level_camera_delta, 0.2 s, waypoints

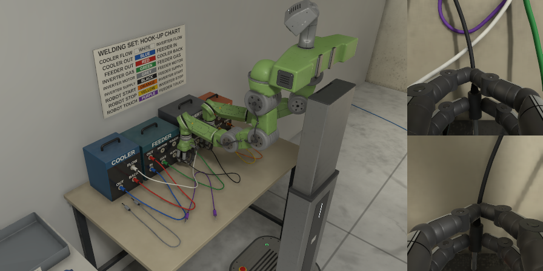R 37 1164 1728, 0 100 0, -64 0 -76, 0, tips 19 1 144, 18 10 147, -18 13 145, -18 -13 145. L -85 1166 1586, 0 100 0, -68 0 -73, 0, tips 18 0 145, 18 -9 148, -18 -12 146, -18 13 146. Base. Camera 1227, 0 53 85, 100 -1 0

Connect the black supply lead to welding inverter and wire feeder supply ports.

R493499508t499524483i500459471m500462476r500536478 L493500507500500500501t500474482i500541469m500540474r500461474
